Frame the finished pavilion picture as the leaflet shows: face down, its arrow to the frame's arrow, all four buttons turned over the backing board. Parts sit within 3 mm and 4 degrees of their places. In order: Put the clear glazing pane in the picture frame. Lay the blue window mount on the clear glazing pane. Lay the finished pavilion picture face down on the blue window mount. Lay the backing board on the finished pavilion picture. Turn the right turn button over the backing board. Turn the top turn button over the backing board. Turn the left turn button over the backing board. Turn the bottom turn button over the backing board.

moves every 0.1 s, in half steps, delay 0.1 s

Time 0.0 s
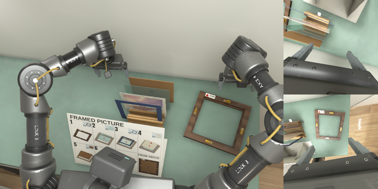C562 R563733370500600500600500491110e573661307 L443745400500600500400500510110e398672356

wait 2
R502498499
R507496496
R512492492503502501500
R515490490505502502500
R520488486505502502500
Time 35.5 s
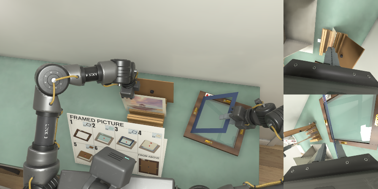C562 R559785360441577525571564471031e614721281 L460773388500600500520500598000e407679359

R533558486
R537566484
R537568484
R539564483
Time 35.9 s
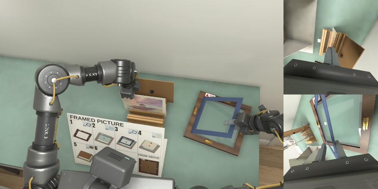C562 R566797357440576525570565471031e615725279 L460773388500600500520500598000e407679359

R539560483
R537556484
R530548488e500518500
R524534490e501518497
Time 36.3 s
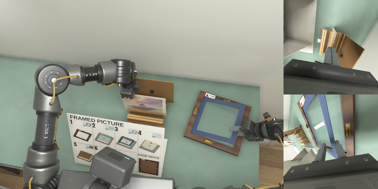C562 R573809354440576525570565470031e615728278 L460773388500600500520500598000e407679359

R523526489e500508496
R522512489e499500494
R518504491e501502493
R509500496
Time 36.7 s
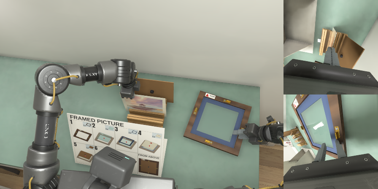C562 R578814352441576525570565471031e615730277 L460773388500600500520500598000e407679359

hold
hold
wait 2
R497490499504496498500 L499486498
R492478502508492498500 L500470500
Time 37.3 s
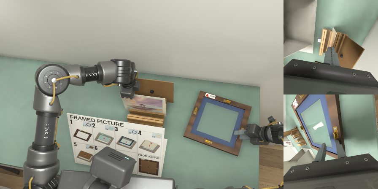C562 R579814352441576525571564470031e615730276 L460773388500600500520500598000e407679359

R485458505514486497500 L499444498
R478440506519480497500 L499424498e502454468
R474428506525474497500 L501410497499500498500
R470422508528472498500 L505406496498500496500
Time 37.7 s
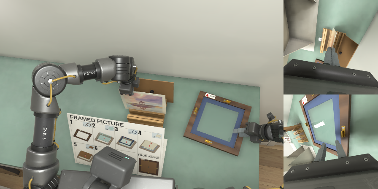C562 R576806352440575527574565483031e615729274 L460763388500600500520500598000e407674355

R470420508528470498500 L513400489497500488500
R469420510527470496500 L521396483497500479500
R469418510527470496500 L526388481495500471500
R467418510528470498500 L529386477493500468500
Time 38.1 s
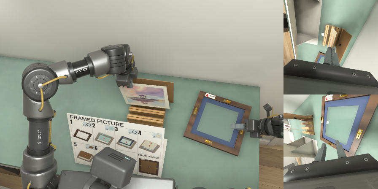C562 R571790354436571528576564511031e615728271 L463743386508600499520500598000e404665349

R469420509528470498500 L530386474492500466500e450474480
R470420508528470498500 L532386475492500466500
R473420509528472498500 L532386475492500466500
R471420510528472498500 L532384475492500466500
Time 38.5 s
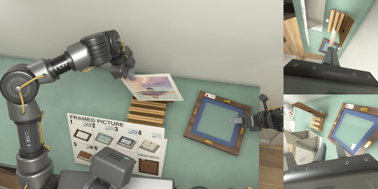C562 R564774356432567528572557538031e615726272 L469720381530595494520500598000e394659344

R469420509527470496500 L529390477493500468500
R469420509527470496500 L525400479495500471500
R470420508528470498500 L519426484496500478500
R470420508528472498500e495470518 L513452489499504485500
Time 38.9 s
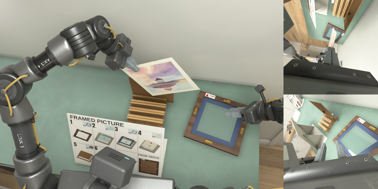C562 R558758358428564526563545563031e615722275 L475697376550586490520500598000e388657342

R470420508528470498500 L507478496513522489500
R470420508529470495500 L504492498527542491500
R470420508528470498500 L500500500544564490500
R470420508528472498500 L498500501555580489500
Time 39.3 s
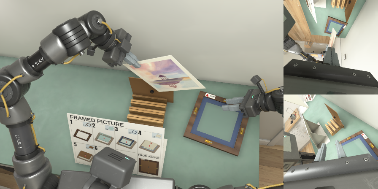C562 R553742359424561523549530582031e614716280 L477691375556582489533490594000e387657341

R468420507528472498500 L498500501560588486500
R466422508527472496500 L499500498560588486500
R456426510523476498500 L499500498560586486500e492484479
R446430513519480497500 L498498501561588488500
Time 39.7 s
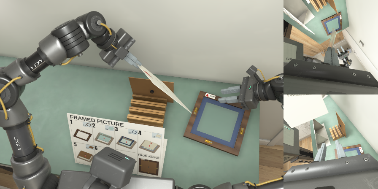C562 R547726360421559520532512594031e611709286 L477691375556582488575456550000e385655339

R439440512514486497500 L498500501561588488500
R441452511509490500500e483468528 L500500500560586486500
R443464510504494500500e486474522 L500500500560586486500
R445470511503498501500 L500498500560586486500
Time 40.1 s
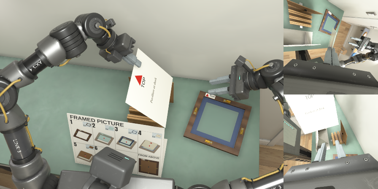C562 R535713363420558517521501598031e608701293 L477691375556582489579443477000e385652335

R445474511 L499500498561588488500
R447478510 L499500498561588488500
R447478510 L500500500561588488500
R447478510 L500500500558586487500
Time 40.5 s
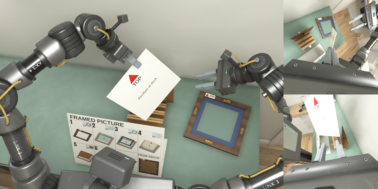C562 R524708365420558517520500598031e604697298 L476691375556582489540461417000e385650332

R456480510 L500498500552576488500
R466486508 L500498500542564491500e502500499
R481492503 L500500500527538496500
R494496501 L500500500511516499500
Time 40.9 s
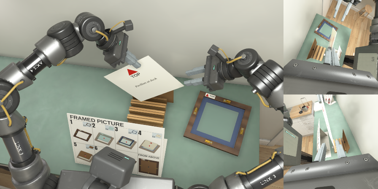C562 R515704367420558517520500598031e601694303 L476691375557582489487495401000e387648330

hold
hold
hold
hold
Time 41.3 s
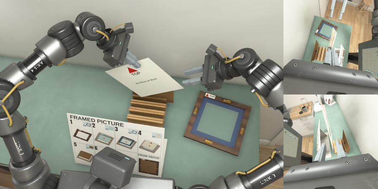C562 R514703367420557517520500598031e601694304 L477691375556582489480500402000e387649330

R491506500
R483512502
R473520504
R465524506500498500500
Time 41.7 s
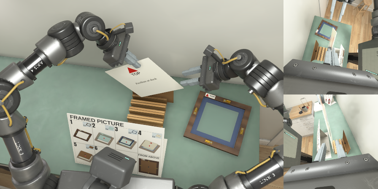C562 R512705368420557517520500598031e600694305 L477691375556582489481500402000e387649330

R459528507e491500518
R459526507e491500518
R469520504
R477516502
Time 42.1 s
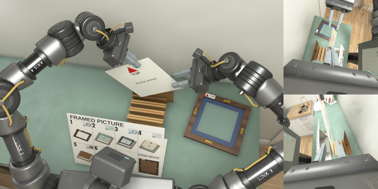C562 R504711369420558516519500598031e599695308 L476691375556582489481500402000e387649330

hold
hold
R500500500
R500500500502500499470
hold
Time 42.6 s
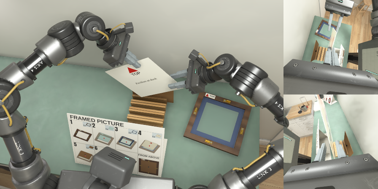C562 R502712369420557516520500598031e598695310 L477691375556582489481500402000e387649330

hold
hold
hold
hold
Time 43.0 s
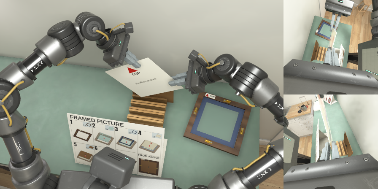C562 R502712369420558516519499598001e598695310 L476691375556582489481500402000e387649330

hold
hold
L499500498500500500526
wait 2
L500500500
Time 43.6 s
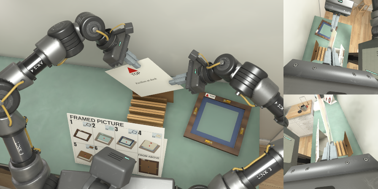C562 R502712369420558516519499598000e598695310 L476691375556582489480500402010e387649330

hold
hold
L496494500
L487482502
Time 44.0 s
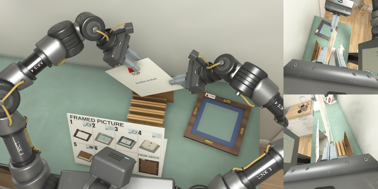C562 R502712370420558516520499598000e598695310 L476691375556582489480500402026e387649330

R504500498498502501500 L470468506
R513504496496504502500 L444458508
R530510494490510503500 L419472508
R553516490486516503500 L402504508e424502486
